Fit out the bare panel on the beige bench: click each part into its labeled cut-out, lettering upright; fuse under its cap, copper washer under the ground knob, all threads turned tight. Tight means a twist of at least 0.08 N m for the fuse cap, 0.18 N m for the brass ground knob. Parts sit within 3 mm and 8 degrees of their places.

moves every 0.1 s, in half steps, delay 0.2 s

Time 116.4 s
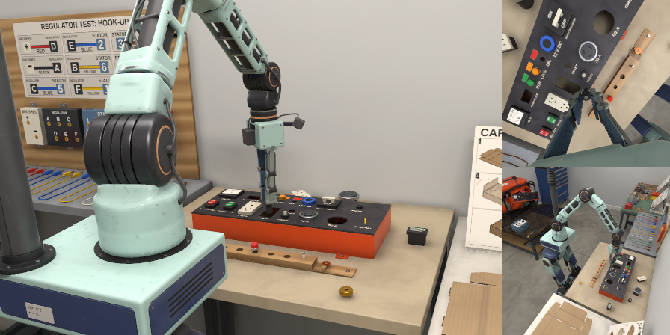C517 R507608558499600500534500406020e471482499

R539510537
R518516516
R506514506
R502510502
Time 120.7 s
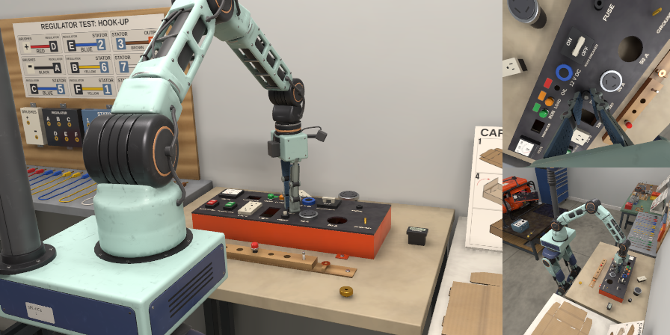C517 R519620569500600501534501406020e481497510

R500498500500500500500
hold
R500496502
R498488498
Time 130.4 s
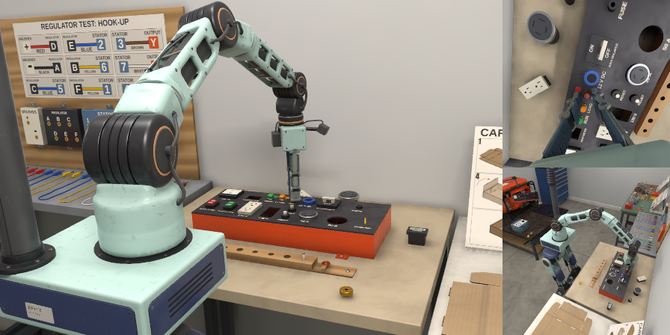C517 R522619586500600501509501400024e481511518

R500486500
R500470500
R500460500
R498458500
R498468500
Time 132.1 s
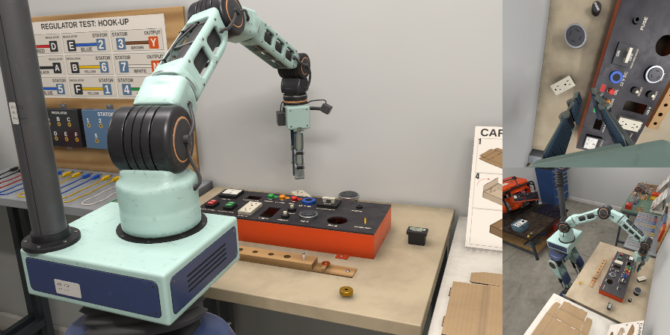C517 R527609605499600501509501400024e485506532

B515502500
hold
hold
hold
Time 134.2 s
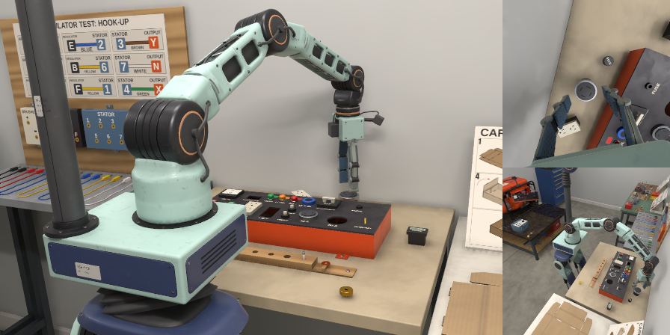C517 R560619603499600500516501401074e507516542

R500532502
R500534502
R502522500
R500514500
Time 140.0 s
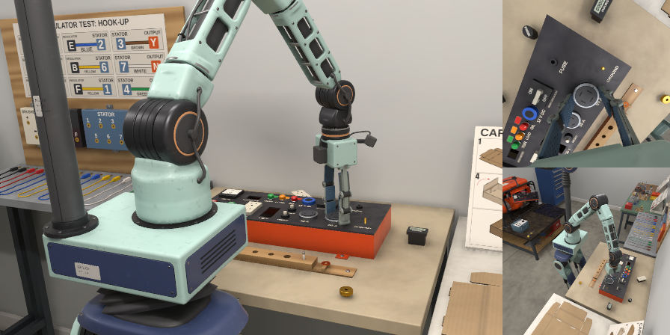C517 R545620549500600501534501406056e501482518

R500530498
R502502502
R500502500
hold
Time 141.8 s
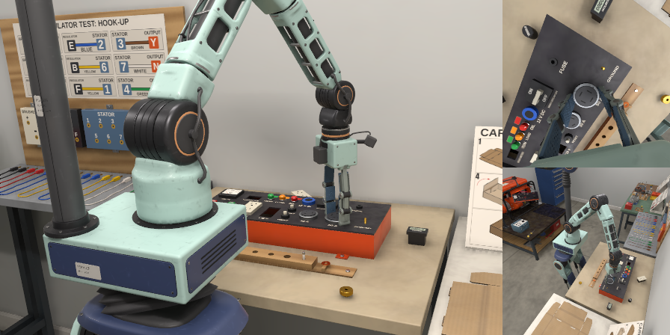C517 R545620550500600501534501406056e501482518

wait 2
R500502500
R500500500
R500496500
R500484500
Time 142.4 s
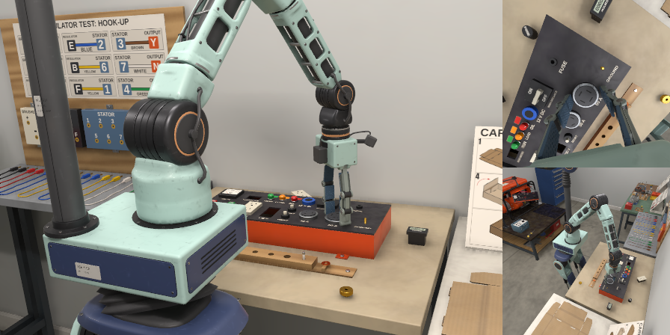C517 R545620549500600501534501406065e501481518

R500464500
R520456498500508500481
R564476495500530500500
R602498492498548500500
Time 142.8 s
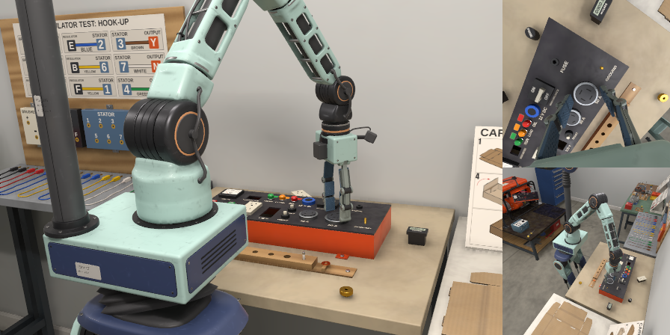C517 R545616549500600501534501406065e499479516

R618512491498556500500
R620516491500558500500
R620516491502558498500
R612518490500554498500
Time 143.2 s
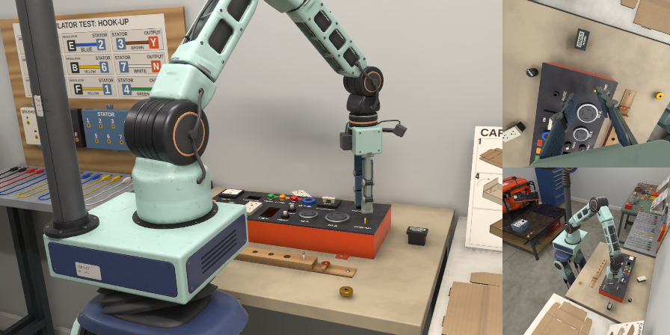C517 R564614548500600500504500400046e506485518

R594518492500546498500
R568520495502532498500
R534524497502516498500
R508524500
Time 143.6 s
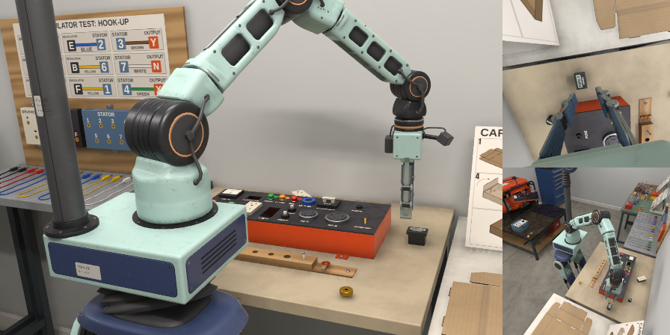C517 R587618546499600500464500407046e519499522

R498516502
R498510500
hold
hold
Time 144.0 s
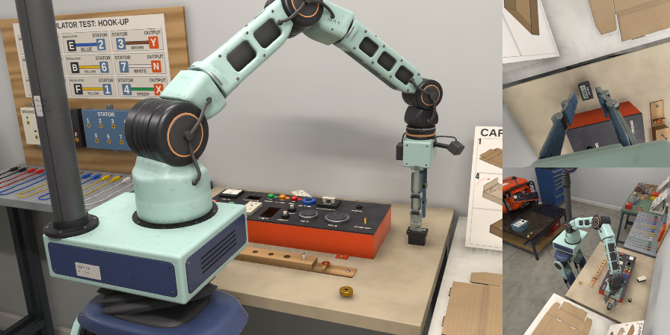C517 R592622545500600501457501410046e523504522

hold
R500514502
R500530502
R500530502
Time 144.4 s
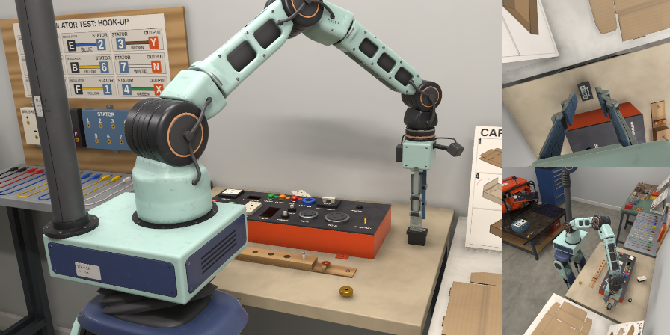C517 R592623545500600501458501409046e523504522

R500522502
R500514500
R500508500500500500471
R500504500
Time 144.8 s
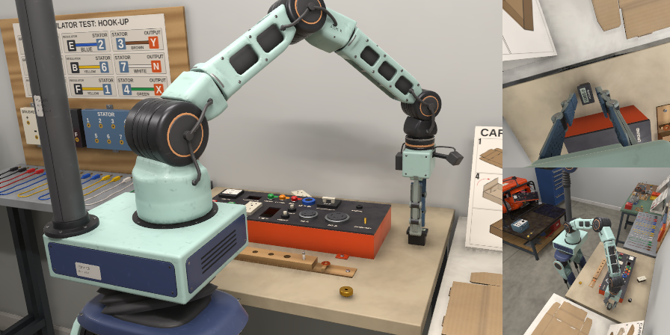C517 R592628546500600501458501409046e525507523

hold
hold
hold
hold
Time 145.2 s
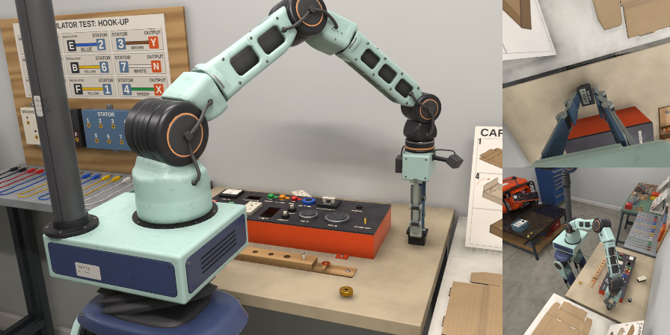C517 R592629546500600501458501409029e525508523

hold
hold
R500496500
R498474500
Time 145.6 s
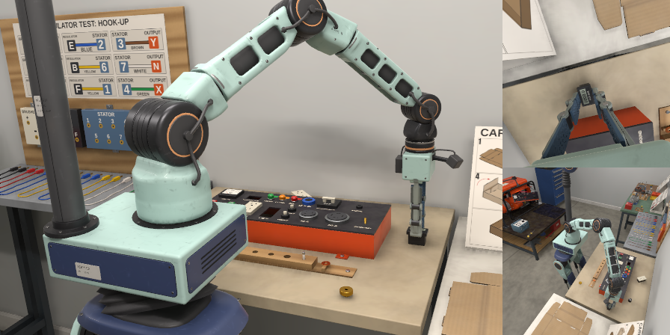C517 R592629546500600501458501409029e525508523

R492448504
R474422515
R451412527
R425420540
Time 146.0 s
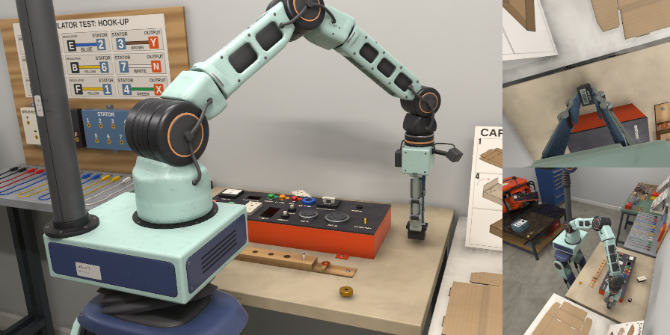C517 R591624546500600501458501409028e523504523

R407442548
R397468554
R393484558
R391492558
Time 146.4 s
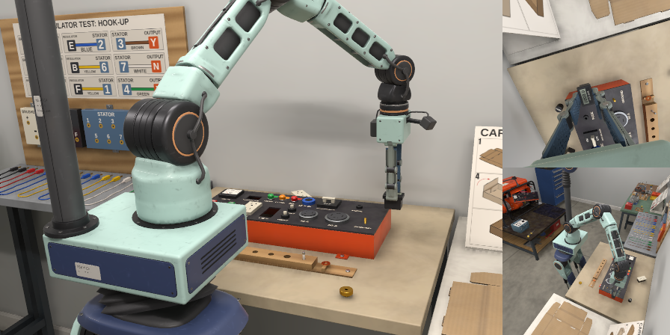C517 R576608554500600501458501409028e509491523

R391494558
R391494558
R391494560
R391496560500500500500
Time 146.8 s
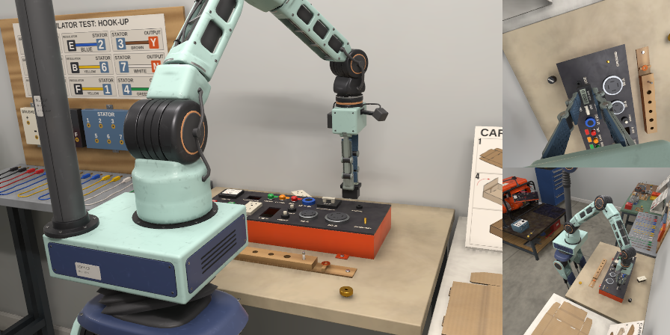C517 R553605567500600501458501409028e494484526

R391496556
R391494558
R391496558
R391498558
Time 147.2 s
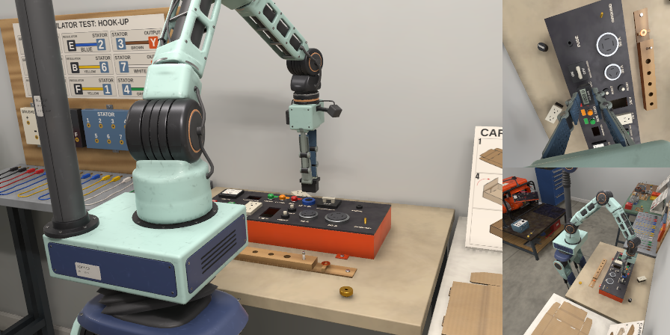C517 R529604580500600501458501409028e480482529

R393502558
R407514548
R427528538
R460532521
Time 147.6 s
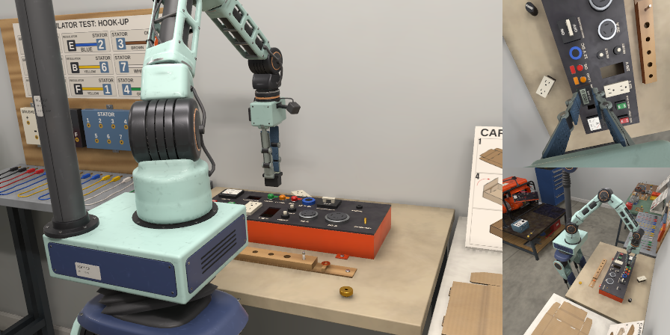C517 R505604592500600500458500409028e469483531

R484530508
R498520502
R502512500
hold
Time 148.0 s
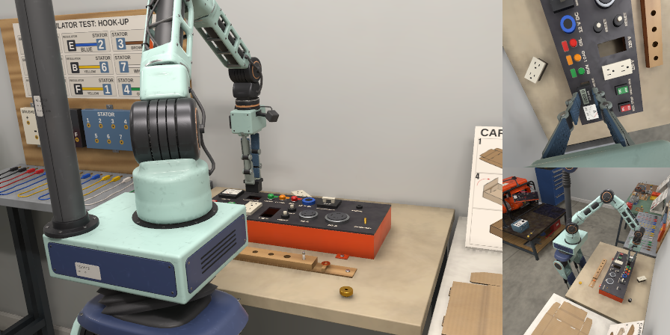C517 R495610598500600500458500409028e464487535

hold
hold
R500502500
R500508500
R498510498
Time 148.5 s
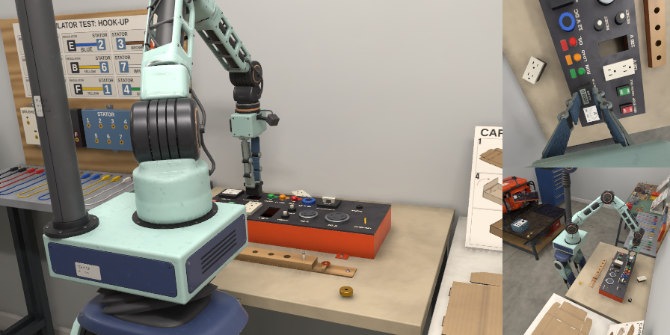C517 R495612598500600501458500409028e465487536

R500510498
R500510500
R500512502
R500512502
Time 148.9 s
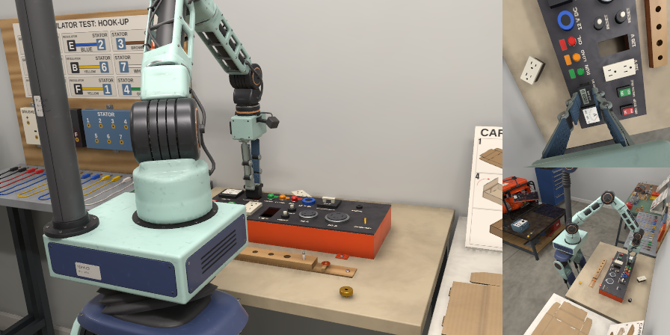C517 R495613597500600500458500409028e465488537

R500510500
R500510500
R500512500
R500512500
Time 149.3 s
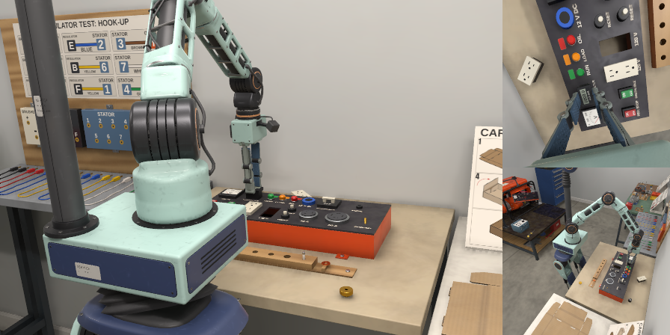C517 R495616597500600500458500409028e465490538

R500512500
R500510500
R500510500
R500510500
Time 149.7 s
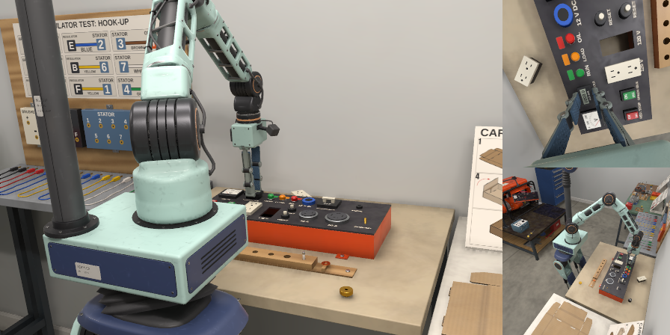C517 R495618597500600500458500409028e465491539

R500510500
R500512500
R500516500
R500522500
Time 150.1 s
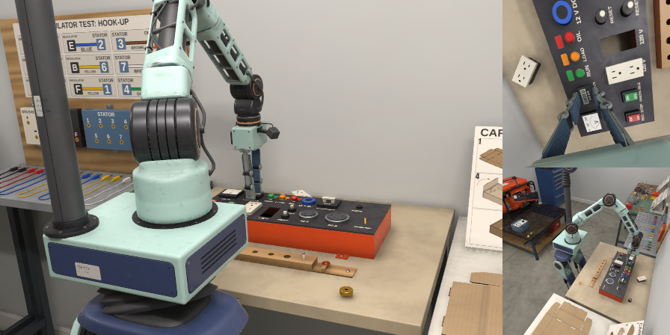C517 R495620597500600501458500409028e466492540

R500526500
R500530500
R500504504
R500502502
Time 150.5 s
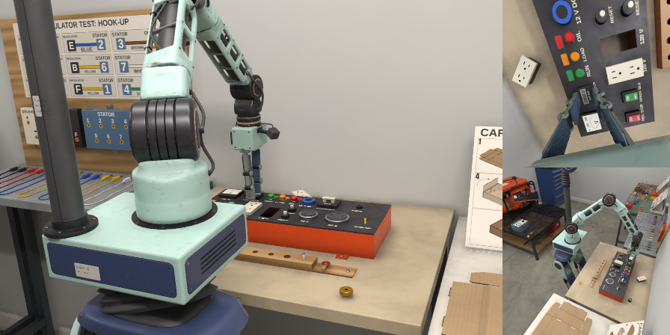C517 R495620597500600501458501409028e466492540

hold
hold
hold
hold
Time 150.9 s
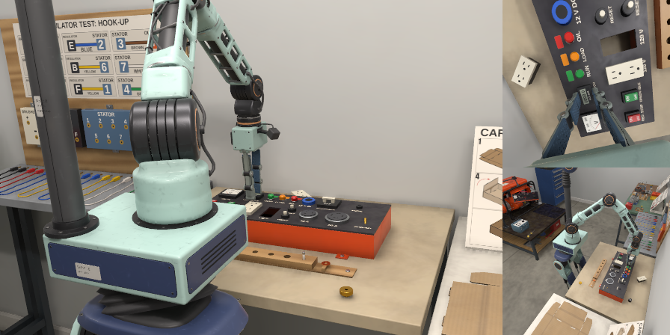C517 R495620597499600501458500409028e466492540

hold
R500500500
R500496500
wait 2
R500500500
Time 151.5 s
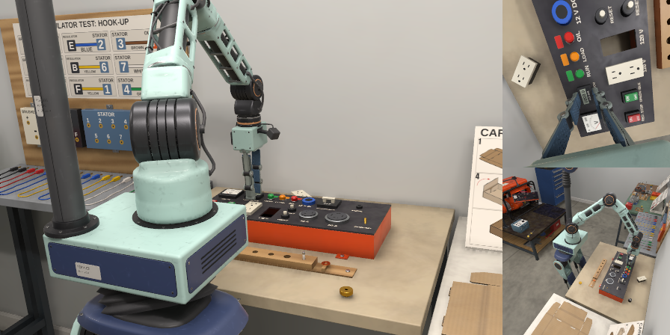C517 R495620597499600501458500409028e466492540

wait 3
R500500500500500500510
R500498500500500500508
hold
hold
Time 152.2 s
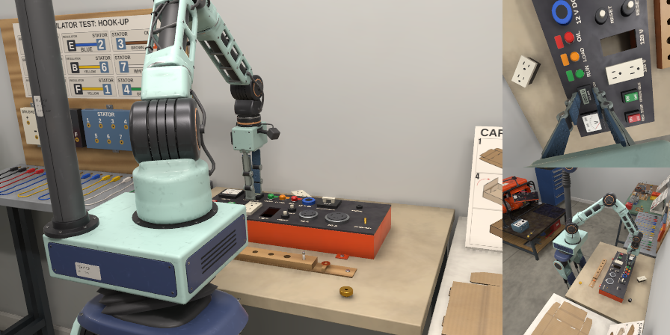C517 R495620597499600501458500409035e466492540

hold
R500502500
R500500500
R500496500
R502484502500498500500
R510466506500494500500
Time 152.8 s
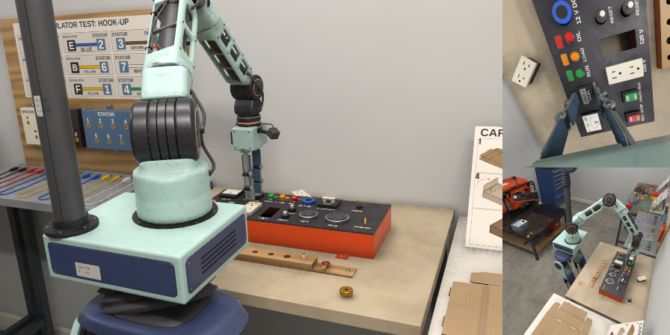C517 R495620597500600501458500409037e466492540

R528460519500482500540
R563482543500460500540
R593508564498442500540
R605522570498436500540
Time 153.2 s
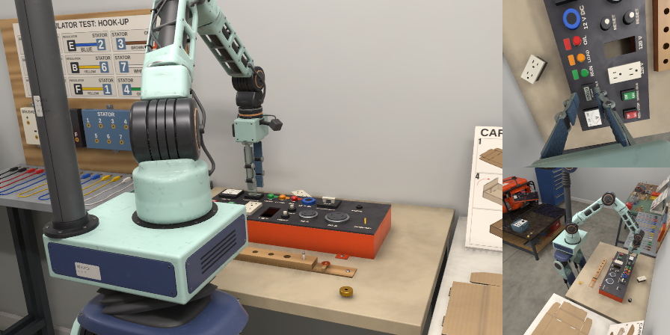C517 R497614599500600501464501407037e467490538

R599524566500438500531
R587526560502444500500
R567530547502456500500
R539530529502474500500
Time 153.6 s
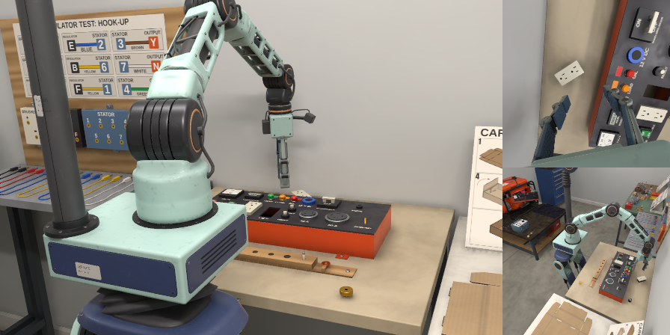C517 R519617613500600499509499400085e483505546

R516524514502488500500
R504516504
R500512500
hold
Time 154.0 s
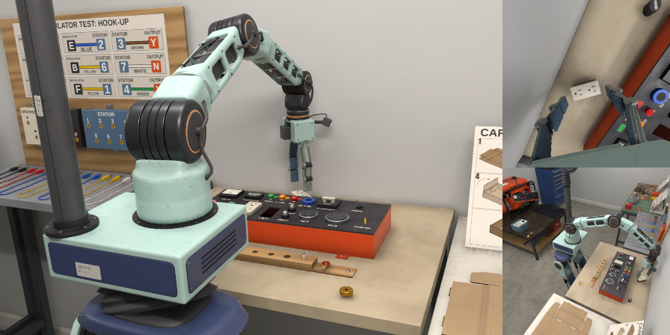C517 R529623620499600500531500405088e492517550

hold
R500498502
hold
hold
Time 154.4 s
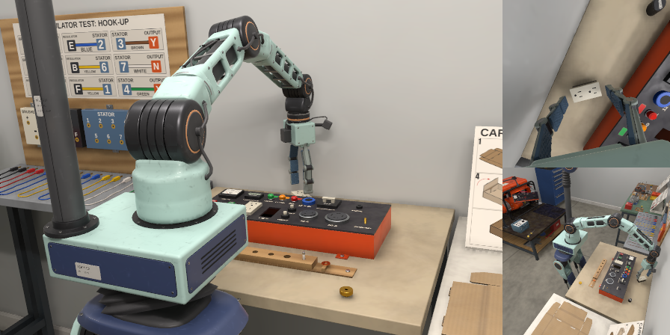C517 R529624620499600500531500405088e492518550

R500514500
R498526502
R500526502
R500518500
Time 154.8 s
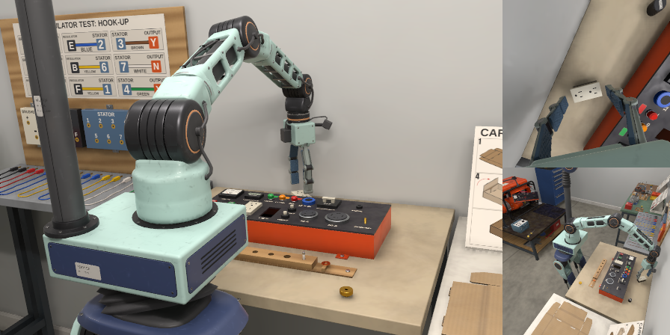C517 R529625620499600500531500405088e492519550

R500512498
R500508500502500500471
hold
R500500500500500500500
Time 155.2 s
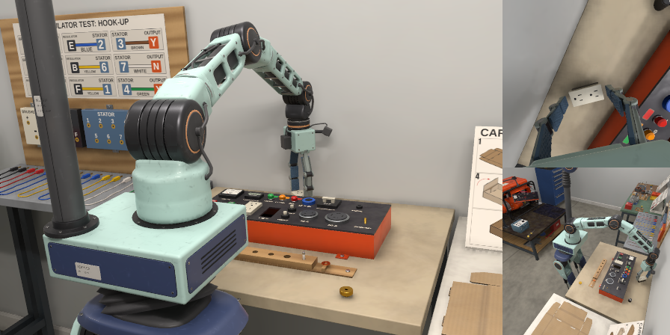C517 R529629621499600500531500405088e493521551

hold
hold
hold
R500496500
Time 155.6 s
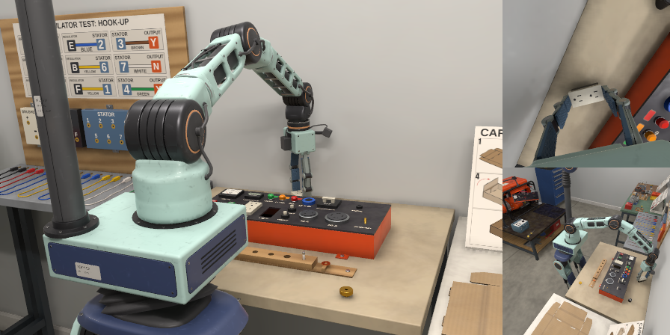C517 R529630621499600501531501405071e493521551

R500478498500498500500
R498452494500492500500
R490426478500470500500
R483416460500446500500
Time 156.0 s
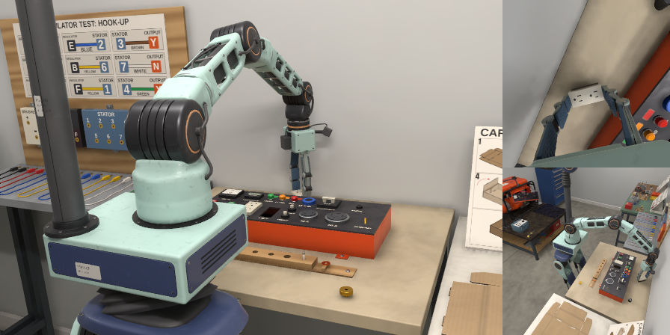C517 R529629621499600500531501405071e493520551

R475426441500424500500
R470446429498410500500
R468468425496404500500
R468480425496402500500
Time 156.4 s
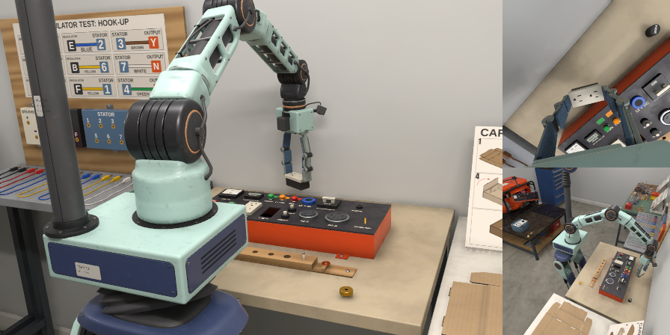C517 R525612612500600502564501423071e491502542

R468492425498400502500
R468496425498400502500
R468498425498402502500
R468498427498402500500
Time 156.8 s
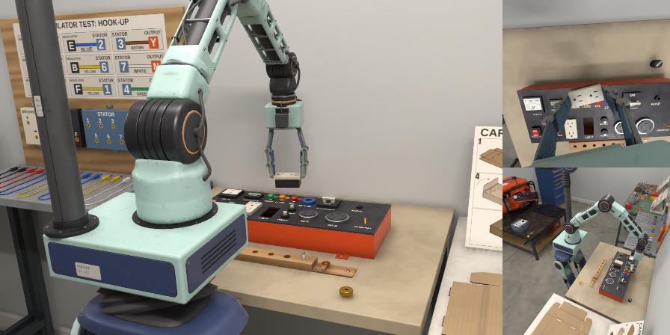C517 R518607596500600501599500487071e491487530

R468500425500402500500
R470502427498404500500
R473506439498418502500
R479512454498436502500
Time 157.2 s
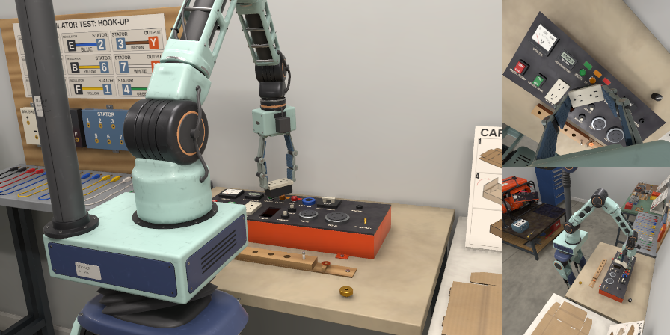C517 R511607582500600501586499550071e493478518

R487516472498460500500
R492518484498480500500
R498516496
R500510500
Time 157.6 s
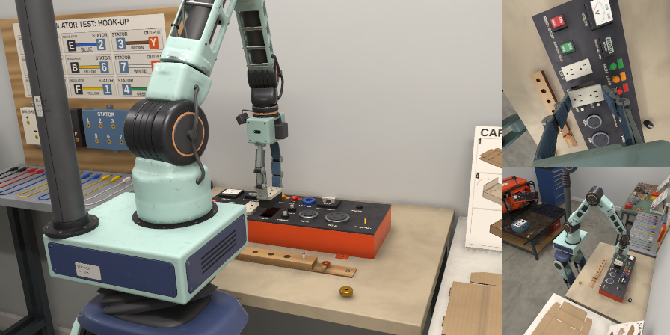C517 R506610569500600501544499590071e495475512

R500504500
hold
hold
hold
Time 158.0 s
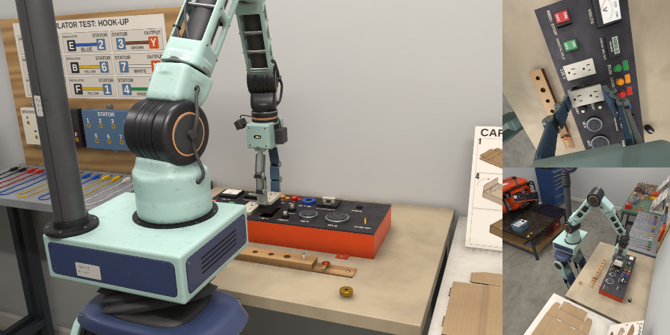C517 R505612569500600500542500591071e496476513

R500502500
R500506500
R500510500500498500500
R500512500
R500512500
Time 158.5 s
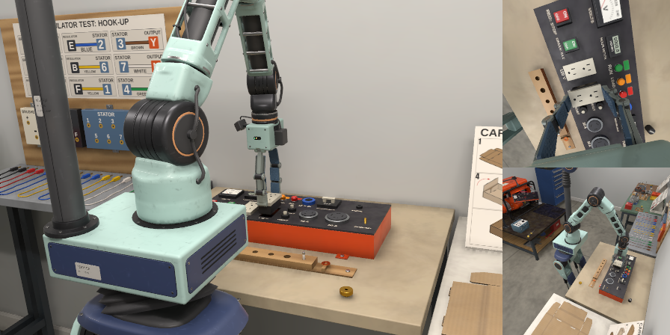C517 R505613569500600500542500591071e496476513

R500512500
R500510500
R500510500
R500512500
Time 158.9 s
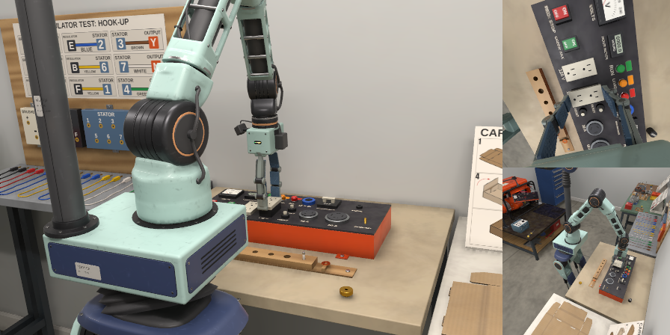C517 R505616569500600500541500591071e496477515

R500512500
R500510500
R500510500
R500512500
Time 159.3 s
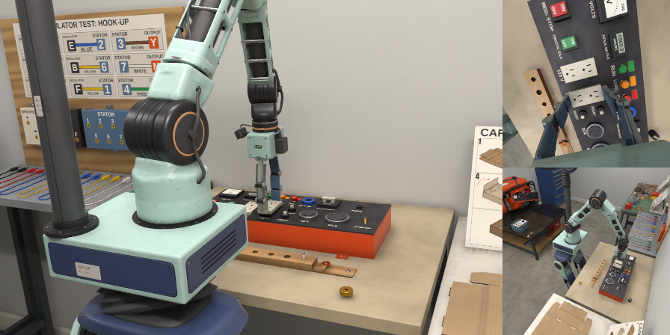C517 R505618569500600500541500591071e497478516

R500512500
R500510500
R500514500
R500520500500500500500
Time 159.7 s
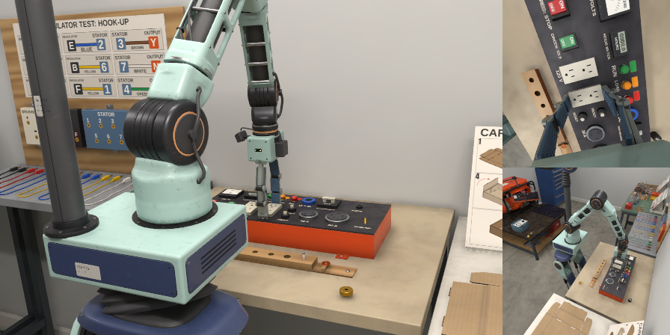C517 R505620569500600500542500591071e498480518

R500524500
R500528500
R500502502
hold
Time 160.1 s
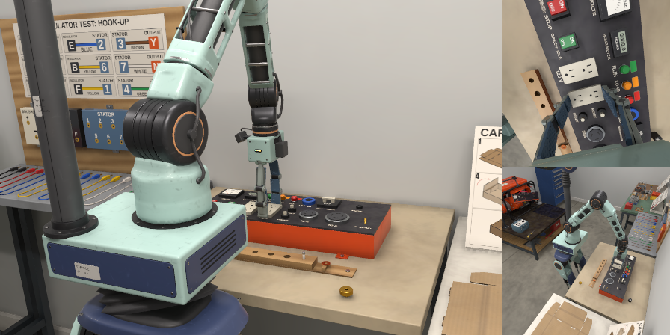C517 R505620569500600500542500591071e498480518

hold
hold
hold
hold
